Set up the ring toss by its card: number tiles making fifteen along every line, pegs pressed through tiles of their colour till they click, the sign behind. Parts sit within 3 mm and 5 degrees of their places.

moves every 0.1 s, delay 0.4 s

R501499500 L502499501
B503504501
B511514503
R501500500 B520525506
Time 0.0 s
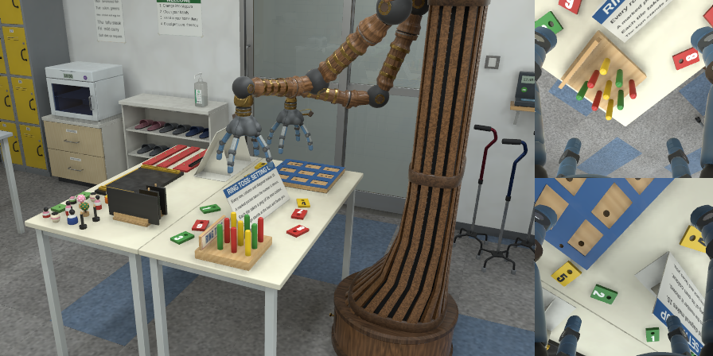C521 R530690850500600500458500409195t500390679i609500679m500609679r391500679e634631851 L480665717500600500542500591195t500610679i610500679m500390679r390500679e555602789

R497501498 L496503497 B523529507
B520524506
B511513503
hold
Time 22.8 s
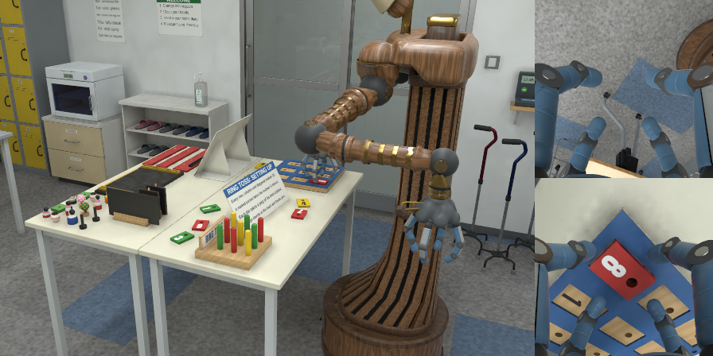C521 R567731850500600500408500539107t500438679i558500679m500564679r443500679e625650935 L624690585500600500420500560080t500549679i549500679m500450679r450500679e537618642

R477500446500486501500e446509461
R477500446499486501500e450506459
R478501449499487501500m500499500e456504459
R480502454499489501500e463503461
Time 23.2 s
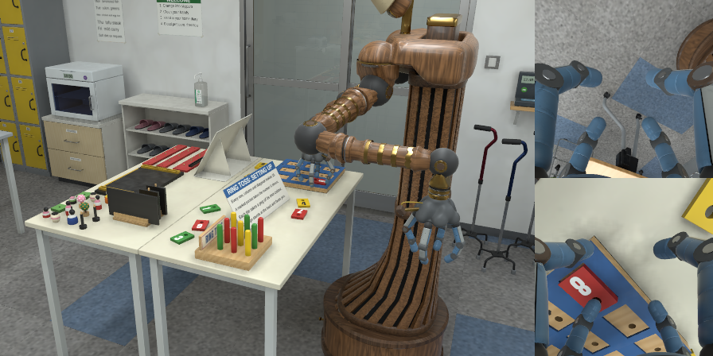C521 R558731830501600501403501522105t500438679i561500679m500563679r439500679e603654923 L624690585500600500420501560080t500549679i549500679m500450679r450500679e537618642

R485503465499491501500
R490504478499494501500
R495503490499497501500
R500502497
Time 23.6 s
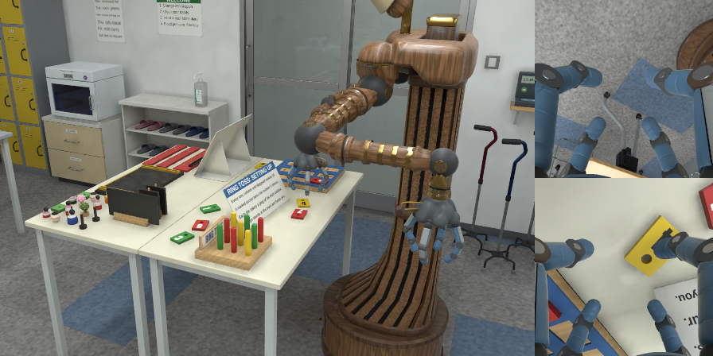C521 R547732807501600501400501503104t500438679i561500679m500562679r439500679e582656905 L624690585500600500420501560080t500549679i549500679m500450679r450500679e537618642

hold
hold
hold
R500510500500499500500t500505500i495500500m500495500r505500500
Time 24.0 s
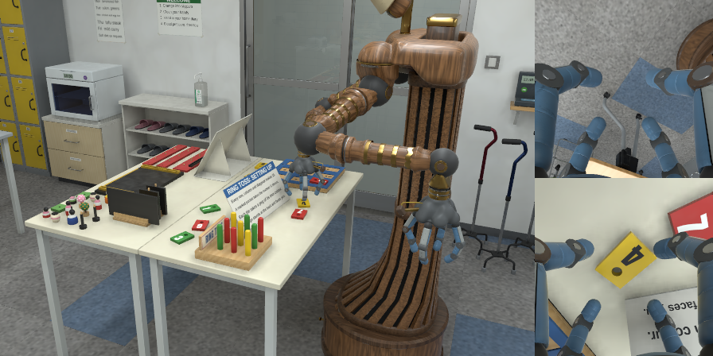C521 R544733801500600501400500497104t500438679i561500679m500562679r439500679e578657899 L624690585500600500420500560080t500549679i549500679m500450679r450500679e537618642

R500520499500498500500
R501522499t500505500m500495500r505500500e501506496
R501517500500499501500t500505500i495500500m500495500r505500500
R501511501t500505500m500495500r505500500
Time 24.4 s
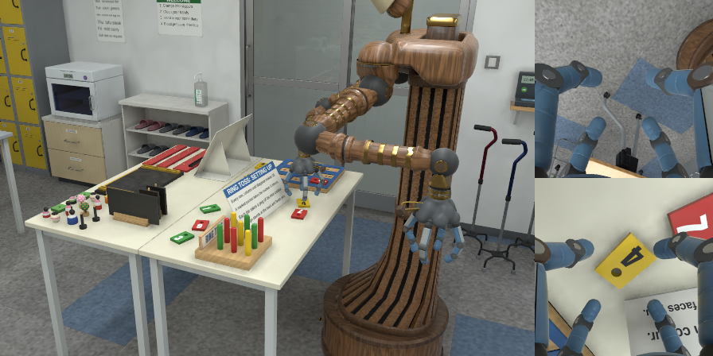C521 R544735801500600500400500496101t500440679i560500679m500561679r440500679e578658899 L624690585500600500420500560080t500549679i549500679m500450679r450500679e537618642

R501506501t500505500i495500500m500495500r505500500
Rt500505500i496500500m500495500r505500500
R501500500t500505500i496500500m500495500r505500500
Rt500505500i496500500m500495500r505500500
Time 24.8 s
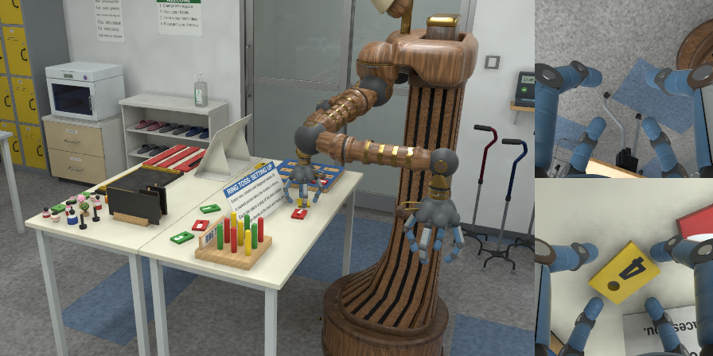C521 R544743800500600501400500495088t500447679i554500679m500554679r446500679e579660898 L624690585500600500420500560080t500549679i549500679m500450679r450500679e537618642

Rt500505500i496500500m500495500r501500500
Rt500505500i501500500m500495500
Rt500505500i501500500m500495500
Rt500505500m500495500
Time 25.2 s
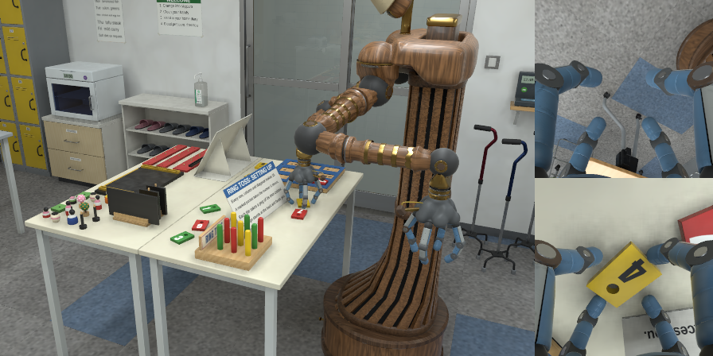C521 R544744800500600500400500495075t500453679i550500679m500548679r451500679e579660898 L624690585500600500420500560080t500549679i549500679m500450679r450500679e537618642

Rt500505500m500495500
Rt500505500m500495500
Rt500501500m500495500
Rt500499500m500495500
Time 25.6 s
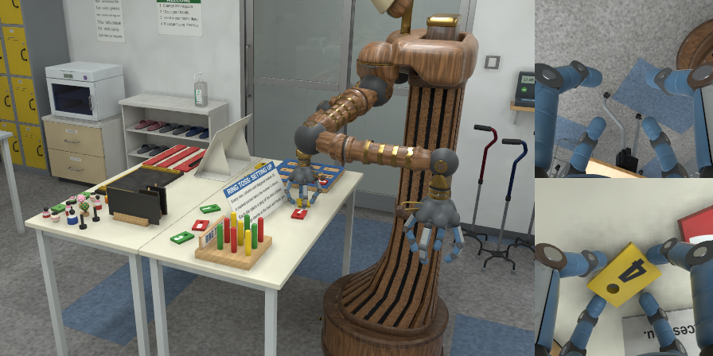C521 R544744800500600500400500495063t500460679i551500679m500542679r451500679e579660898 L624690585500600500420500560080t500549679i549500679m500450679r450500679e537618642

Rm500495500
Rt500501500i499500500m500499500r502500500
Rt500505499i494500499m500495498r506500499
Rt500508497i489500497m500491496r511500497
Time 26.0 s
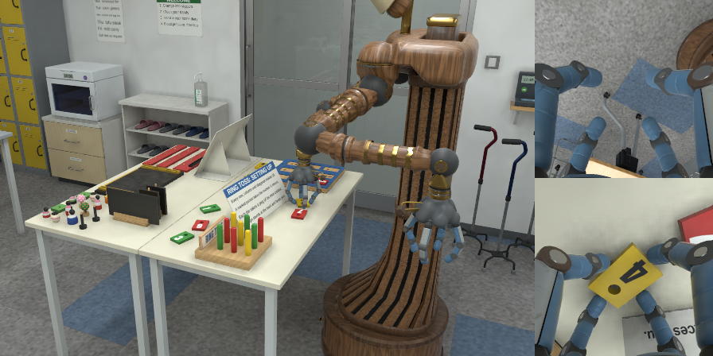C521 R544744800500600500400500495055t500462679i551500679m500536679r451500679e579660898 L624690585500600500420500560080t500549679i549500679m500450679r450500679e537618642

R502499502t500509497i488500497m500489495r513500496
R502493507500498500500t500508497r512500496
R503484515500494500500
R504472529500489500500
R505465542499485500500e509466539
R503471552500481500500e514461544
R500482557500478499500e519462542
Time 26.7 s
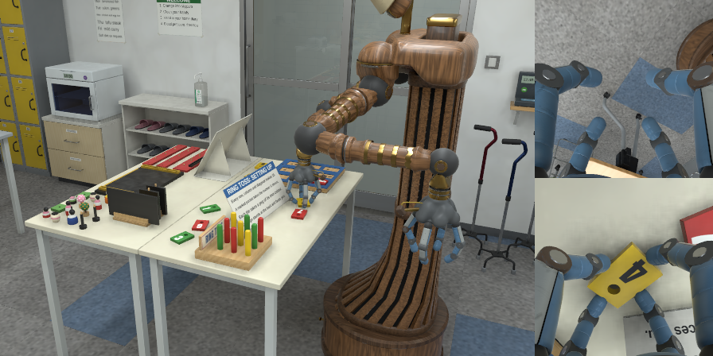C521 R545742802500600500400500492051t500464679i549500678m500535678r453500678e580658901 L624690585500600500420500560080t500549679i549500679m500450679r450500679e537618642

R495492557500477499500e521464537
R490497556500477499500e520467531
R484499554501478500500e516469525
R480500552501478500500
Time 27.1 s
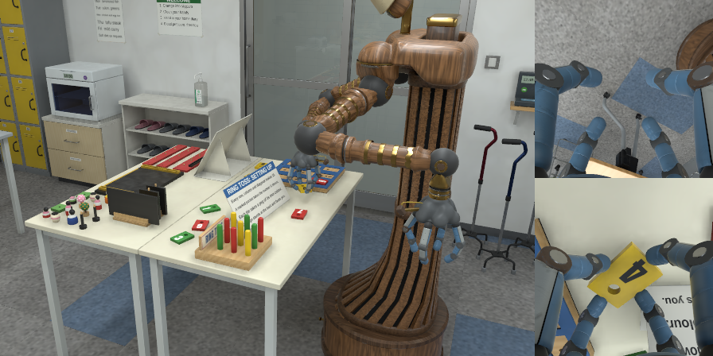C521 R546730821499600500406499467051t500464679i549500678m500535678r453500678e587642919 L624690586500600500420500560080t500549679i549500679m500450679r450500679e537618642

R475499551500477500500
R471499549500477500500
R468501544500479500500e498481504
R468502539500481500500e494486500
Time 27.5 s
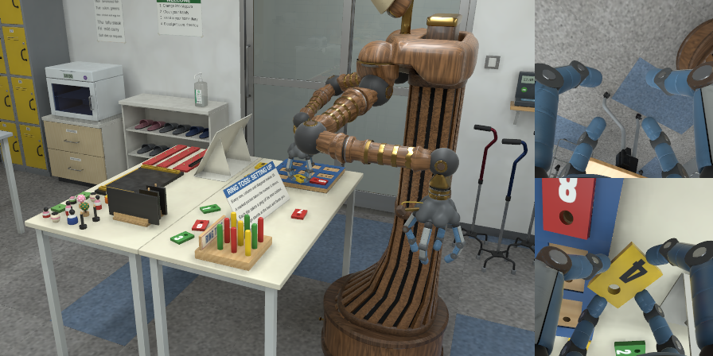C521 R540729846499600500423500437051t500464679i549500678m500535678r453500678e595629931 L624690585500600500420500560080t500549679i549500679m500450679r450500679e537618642

R474503529500485500500e494493498
R481503519501490501500e494497497
R491503510501495501500
R498502503i488501497
